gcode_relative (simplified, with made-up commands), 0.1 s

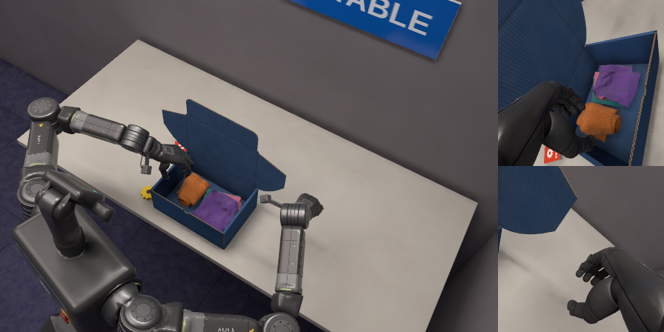R 604 -225 977, 6 2 -100, 96 28 7, 40, tips 14 19 124, 21 74 126, 4 74 125, -13 74 122, -27 77 110. L 424 165 964, 1 0 -100, -86 51 -1, 44, tips 15 -18 124, 21 -77 126, 4 -77 125, -12 -77 121, -28 -79 109. Base. Camera -91 -637 2297, 43 40 -81, 72 -69 4

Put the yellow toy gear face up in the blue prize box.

T1 G91 G1 X0.0 Y0.0 Z0.0 A0.0 B0.0 C0.0 S40.2
T2 G91 G1 X-5.3 Y9.1 Z-0.8 A-0.2 B0.2 C3.6 S50.8
T2 M100 (thumb) -0.1 1.0 0.0
T2 M100 (middle) 0.0 -1.1 0.0
T2 M100 (ring) 0.0 -1.4 0.0
T2 M100 (little) 0.0 -1.1 0.0
